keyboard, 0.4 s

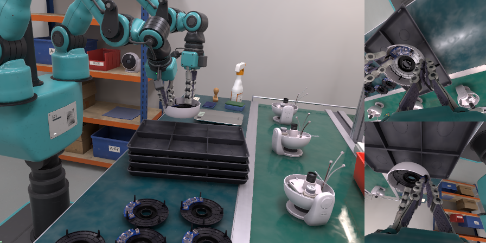R -35 275 950, 13 85 51, -97 0 25, 9. L 40 289 1022, -3 100 -9, 44 9 89, 1. Camera 477, 2 34 94, 100 -5 0

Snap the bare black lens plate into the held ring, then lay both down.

R> d4 r7 w8 e2 z4 L> x1
